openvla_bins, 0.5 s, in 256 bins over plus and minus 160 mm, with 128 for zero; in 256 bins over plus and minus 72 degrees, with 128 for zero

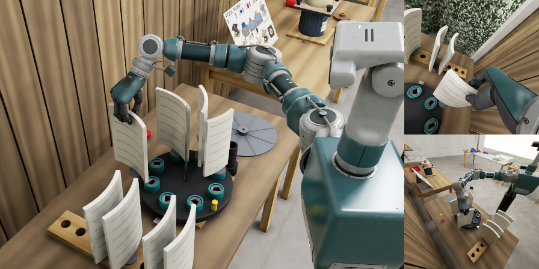R -216 -49 1250, -5 77 64, -69 44 -57, 7, tips 14 34 124, 24 55 126, 6 56 125, -10 43 56, -22 42 51. Base. Camera 1801, 4 -76 -64

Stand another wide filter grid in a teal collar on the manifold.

148 113 139 130 103 108 0 128 128 128 128 128 128 128 128 128 128 128 128 128 128 128 128 128 128
